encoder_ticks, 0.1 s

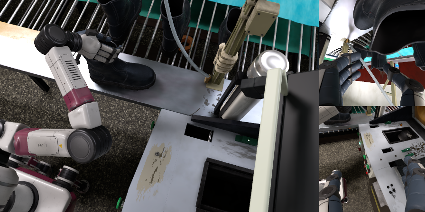R joints 142 54 102 115 124 66 -99, 486 -81 356, 30 69 -66, 95 -23 19, 126, tips 0 -75 145, 23 74 147, 0 74 147, -23 74 147. L joints 124 7 -124 121 106 -97 -165, 344 667 291, 44 60 -67, -80 61 1, 46, tips 0 33 145, 23 -31 146, 0 -31 147, -23 -31 146. Torso joints 122. Camera 671 213 1051, -10 36 -93, 94 34 3
3659,2663,3214,3360,3457,2803,921,126,0,-75,145,23,74,147,0,74,147,-23,74,147,3462,2128,637,3421,3255,944,174,46,0,33,145,23,-31,146,0,-31,147,-23,-31,146,122

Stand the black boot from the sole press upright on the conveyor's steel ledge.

3659,2662,3214,3360,3457,2803,921,126,0,-75,145,23,74,147,0,74,147,-23,74,147,3512,2093,609,3356,3183,988,296,47,0,32,145,23,-31,146,0,-31,146,-23,-31,146,122
